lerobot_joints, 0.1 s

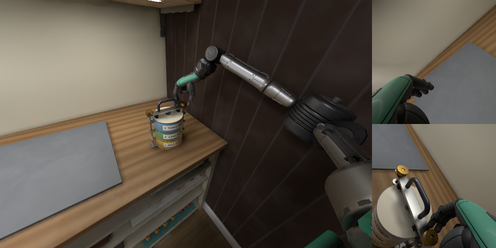R joints 95 46 -71 71 97 -72 -25, 636 -230 198, 0 0 -100, 67 74 0, 30, tips 15 24 125, 24 69 125, 6 69 125, -10 40 64, -21 39 58. L joints 100 85 -54 124 84 -97 46, 418 331 313, 0 0 -100, -98 -17 0, 96, tips 15 12 123, 21 -106 124, 4 -106 125, -13 -107 122, -28 -104 102. Torso joints 226. Base. Camera 149 -34 462, 74 -32 -59, -36 -93 5
{"right_j1.pos": 95.2, "right_j2.pos": 46.5, "right_j3.pos": -70.5, "right_j4.pos": 71.1, "right_j5.pos": 97.2, "right_j6.pos": -71.8, "right_j7.pos": -25.0, "right_grip.pos": 31, "right_thumb_x.pos": 15.4, "right_thumb_y.pos": 24.1, "right_thumb_z.pos": 124.7, "right_index_x.pos": 24.0, "right_index_y.pos": 69.5, "right_index_z.pos": 125.3, "right_middle_x.pos": 6.4, "right_middle_y.pos": 69.1, "right_middle_z.pos": 125.3, "right_ring_x.pos": -9.8, "right_ring_y.pos": 39.8, "right_ring_z.pos": 63.9, "right_little_x.pos": -21.0, "right_little_y.pos": 38.6, "right_little_z.pos": 57.8, "left_j1.pos": 100.0, "left_j2.pos": 84.5, "left_j3.pos": -53.5, "left_j4.pos": 124.4, "left_j5.pos": 83.5, "left_j6.pos": -97.0, "left_j7.pos": 46.3, "left_grip.pos": 100, "left_thumb_x.pos": 15.1, "left_thumb_y.pos": 12.0, "left_thumb_z.pos": 123.1, "left_index_x.pos": 21.1, "left_index_y.pos": -105.7, "left_index_z.pos": 124.2, "left_middle_x.pos": 4.0, "left_middle_y.pos": -106.2, "left_middle_z.pos": 125.3, "left_ring_x.pos": -12.5, "left_ring_y.pos": -106.9, "left_ring_z.pos": 121.6, "left_little_x.pos": -28.1, "left_little_y.pos": -104.5, "left_little_z.pos": 102.2, "t1.pos": 225.9, "forward.pos": 0.0, "left.pos": 0.0, "turn_left.pos": 0.0}

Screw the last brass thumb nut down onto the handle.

{"right_j1.pos": 95.0, "right_j2.pos": 41.1, "right_j3.pos": -67.8, "right_j4.pos": 60.3, "right_j5.pos": 103.5, "right_j6.pos": -79.6, "right_j7.pos": -45.0, "right_grip.pos": 31, "right_thumb_x.pos": 15.2, "right_thumb_y.pos": 24.2, "right_thumb_z.pos": 124.7, "right_index_x.pos": 24.0, "right_index_y.pos": 69.6, "right_index_z.pos": 125.3, "right_middle_x.pos": 6.4, "right_middle_y.pos": 69.0, "right_middle_z.pos": 125.3, "right_ring_x.pos": -9.8, "right_ring_y.pos": 39.8, "right_ring_z.pos": 65.9, "right_little_x.pos": -20.5, "right_little_y.pos": 38.7, "right_little_z.pos": 58.2, "left_j1.pos": 100.0, "left_j2.pos": 84.6, "left_j3.pos": -53.5, "left_j4.pos": 124.5, "left_j5.pos": 83.6, "left_j6.pos": -97.0, "left_j7.pos": 46.3, "left_grip.pos": 100, "left_thumb_x.pos": 15.1, "left_thumb_y.pos": 12.0, "left_thumb_z.pos": 123.1, "left_index_x.pos": 21.1, "left_index_y.pos": -105.7, "left_index_z.pos": 124.2, "left_middle_x.pos": 4.0, "left_middle_y.pos": -106.2, "left_middle_z.pos": 125.3, "left_ring_x.pos": -12.5, "left_ring_y.pos": -106.9, "left_ring_z.pos": 121.6, "left_little_x.pos": -28.1, "left_little_y.pos": -104.5, "left_little_z.pos": 102.2, "t1.pos": 225.9, "forward.pos": 0.0, "left.pos": 0.0, "turn_left.pos": 0.0}
